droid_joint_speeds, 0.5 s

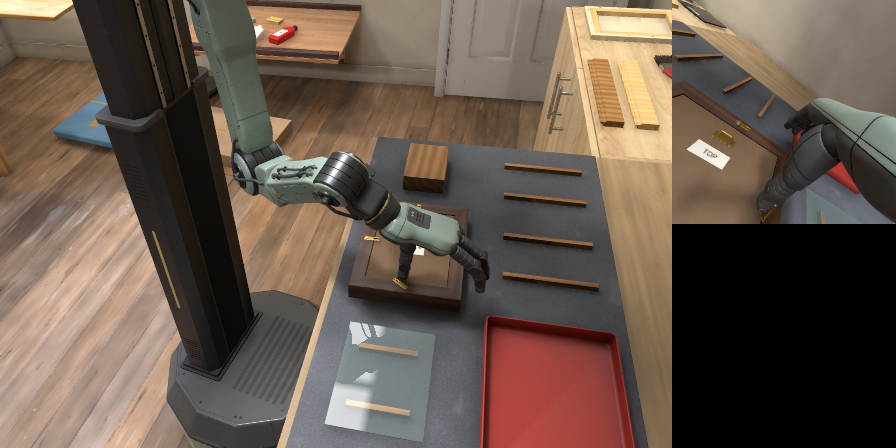R joints 33 6 118 31 -84 -35, 563 -160 75, 21 3 -98, 96 17 21, 115, tips 20 -11 148, 27 125 149, 5 126 150, -16 126 145. Torso joints 714. Base. Camera 691 -870 831, -31 68 -67, 92 38 -4

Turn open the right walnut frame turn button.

[0.11, 0.01, -0.01, 0.07, -0.05, -0.08, 0.00, 0.000, -0.003, -0.001, 0.000, 0.000, 0.000, 0.000, 0.000, 0.000, 0.000, 0.000, 0.000, 0.000, 0.000, 0.000, 0.000]
